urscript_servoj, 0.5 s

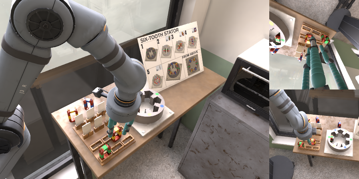R joints -19 56 26 119 6 46 -22, 483 -82 128, 7 19 -98, -66 -73 -19, 44. Torso joints 916. Base. Camera 125 -336 727, 65 35 -67, 52 -85 6
servoj([-0.3398, 0.9855, 0.4474, 2.0827, 0.1021, 0.8114, -0.3820])
rq_move(167)
set_torso([0.916])
set_base([0.000, 0.000, 0.0000])

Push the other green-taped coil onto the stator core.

servoj([-0.2663, 1.0736, 0.3776, 2.2463, 0.1715, 0.7978, -0.9557])
set_base([0.000, 0.000, -0.0001])
